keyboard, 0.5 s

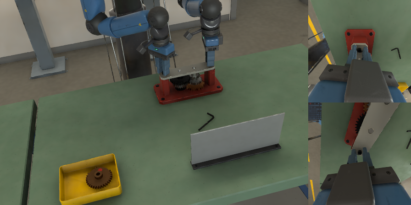R -30 689 1052, 0 100 0, 74 0 -67, 21. L 157 690 1095, 0 100 0, 3 0 -100, 21. Base. Camera 807, -6 63 78, 100 10 0

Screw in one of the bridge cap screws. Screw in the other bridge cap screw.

R> f1 q58 L> a1 f1 q59
